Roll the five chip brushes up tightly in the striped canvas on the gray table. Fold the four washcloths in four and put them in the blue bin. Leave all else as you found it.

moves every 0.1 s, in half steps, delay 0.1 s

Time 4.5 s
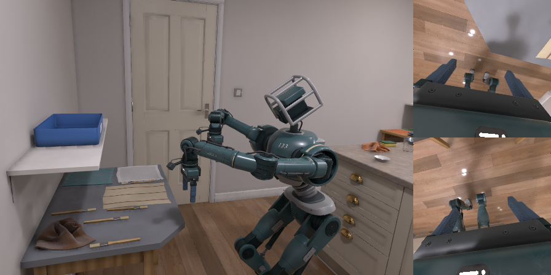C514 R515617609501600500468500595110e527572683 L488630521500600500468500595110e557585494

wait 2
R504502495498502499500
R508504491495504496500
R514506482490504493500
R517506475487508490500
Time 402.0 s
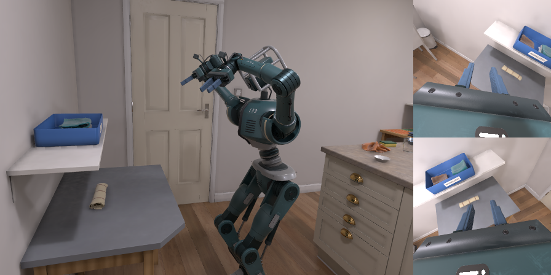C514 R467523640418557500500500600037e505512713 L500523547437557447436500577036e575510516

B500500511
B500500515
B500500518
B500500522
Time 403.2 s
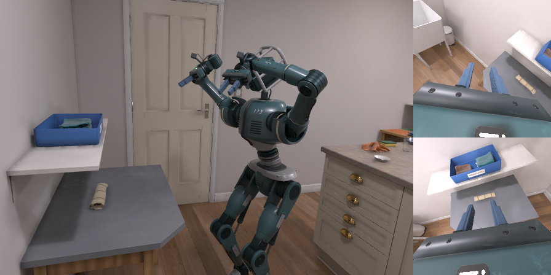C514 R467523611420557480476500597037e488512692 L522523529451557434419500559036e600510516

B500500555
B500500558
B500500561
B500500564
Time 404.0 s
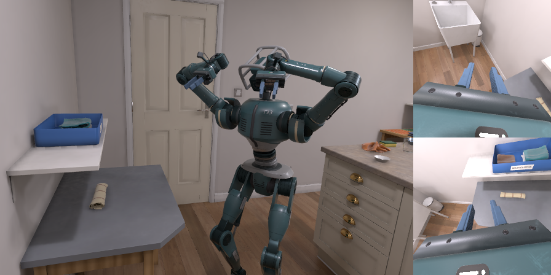C514 R482523570433557453443500582037e472512654 L563523513479557421403500526036e639510529

B500500576
B500500578
B500500580
B500500582
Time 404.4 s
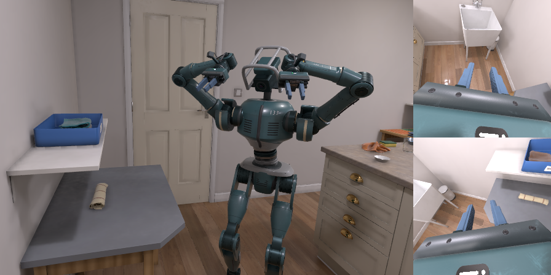C514 R498523548445557439425500567037e469512628 L590523511497557418400500503036e660510544

B500500584
B500500585
B500500586
B500500587
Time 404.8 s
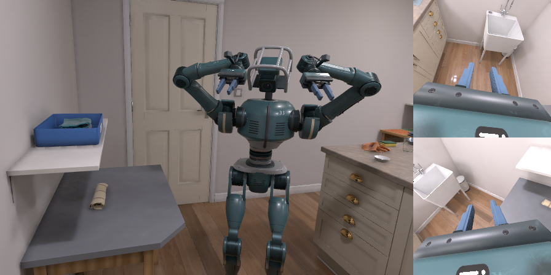C514 R521523529462557427411500546037e473512599 L619523516518557420402500478036e679510565

B500500588
B500500588
B500500589
B500500589
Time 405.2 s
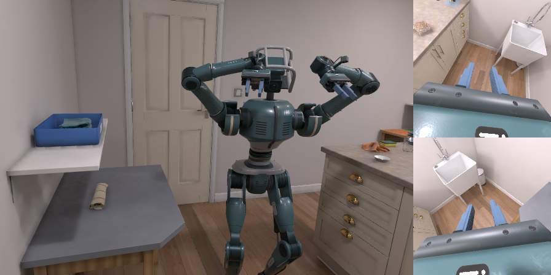C514 R550523515483557420402500521037e485512571 L648523529538557427411500454036e692510592

B500500589
B500500589
B500500589
B500500589
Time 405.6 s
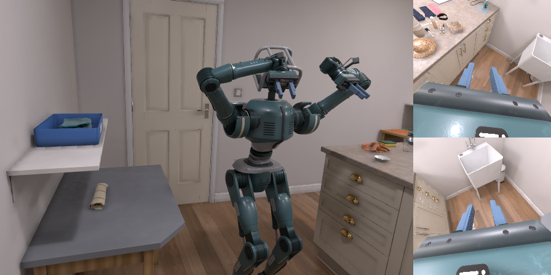C514 R581523510504557418400500495037e504512547 L672523549556557440427500432036e699510621

B500500588
B500500587
B500500586
B500500585
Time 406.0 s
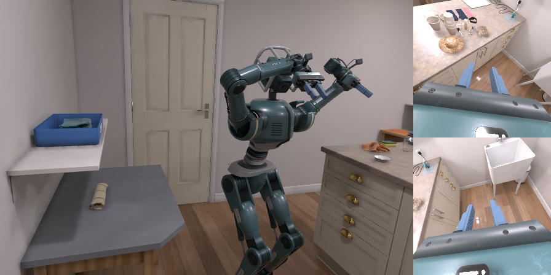C514 R612523513526557422405500469037e528512529 L690523574570557457447500415036e697510651

B500500583
B500500582
B500500580
B500500579
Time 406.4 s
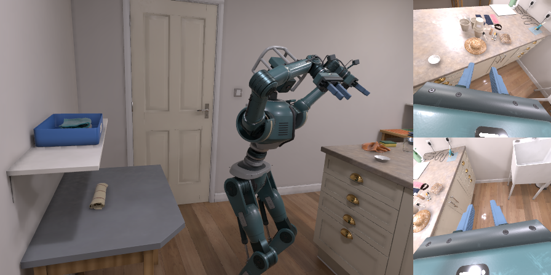C514 R640523523544557431416500446037e555512518 L700523602578557475470500405036e688510678

B500500577
B500500574
B500500571
B500500569
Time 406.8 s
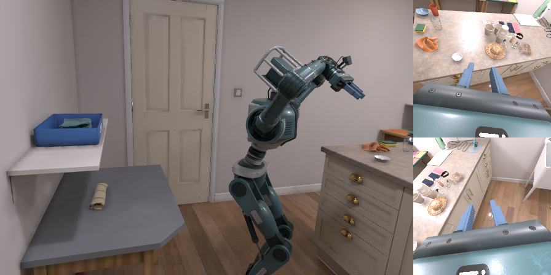C514 R662523539558557442430500429037e581512514 L703523628582557493492500400036e674510701

B500500567
B500500564
B500500561
B500500558
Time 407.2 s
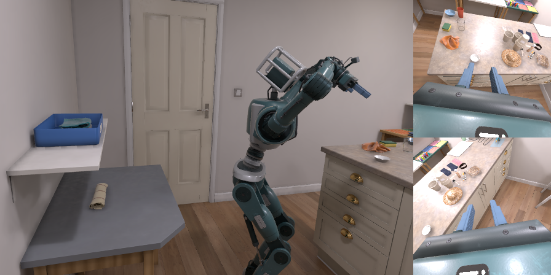C514 R679523556569557455445500416037e604512515 L701523652581557510512500401036e658510717

B500500555
B500500552
B500500549
B500500545
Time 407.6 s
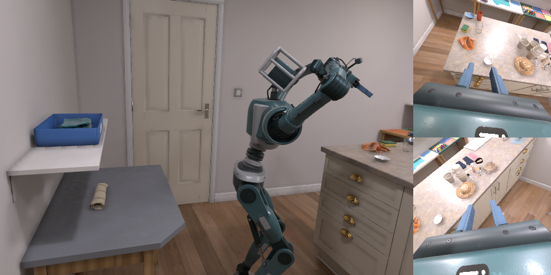C514 R688523570574557465458500409037e623512520 L697523668579557521526500403036e642510728

B500500541
B500500538
B500500534
B500500530
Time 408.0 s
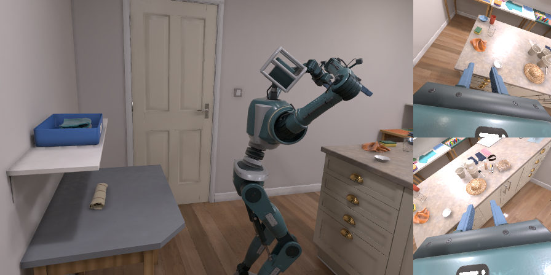C514 R695523585578557476471500404037e637512526 L690523683576557532539500408036e629510734

B500500526
B500500523
B500500519
B500500515
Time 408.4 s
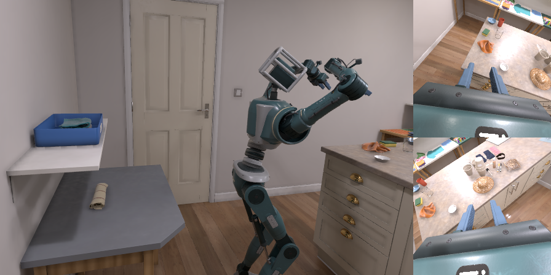C514 R698523593580557482478500402037e645512530 L686523691573557538546500411036e620510737

B500500511
B500500506
hold
hold
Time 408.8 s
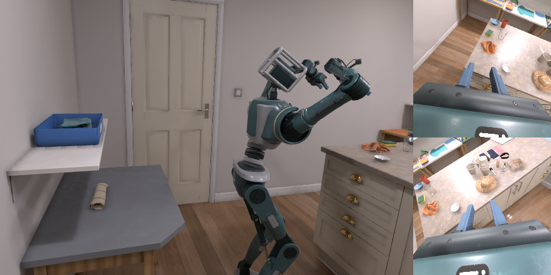C514 R699523596581557484481500402037e648512532 L684523694572557540548500412036e617510739

hold
B505503501
B512508503
B522514505
B530519507
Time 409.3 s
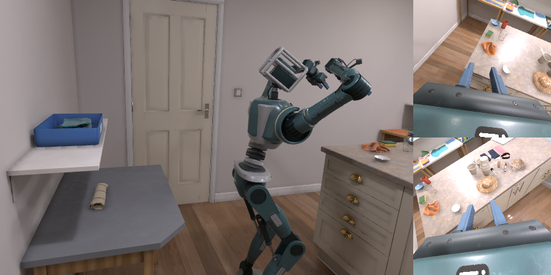C514 R702523599581557485481500402037e650512534 L686523696572557540549500413036e618510740

B538524509
B544528510
B550532511
B554535511
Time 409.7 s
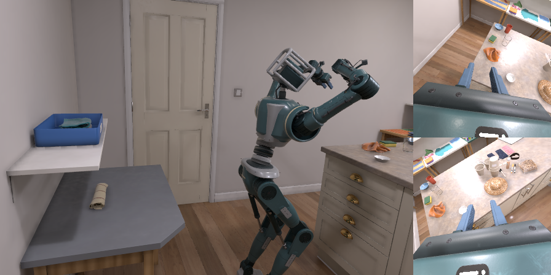C514 R718523616581557487484500401037e666512548 L700523713571557542551500414036e629510753

B557536512
B558537513
B557537513
B556536512
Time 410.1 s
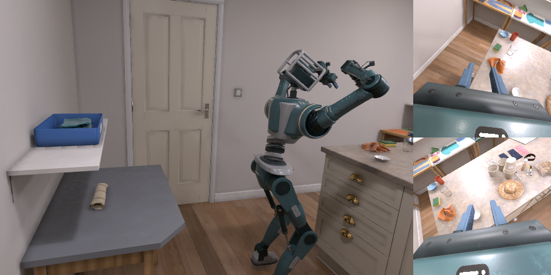C514 R740523640581557490488500401037e691512570 L718523736569557545554500416036e646510774

B553534512
B548531511
B542527509
B536523508
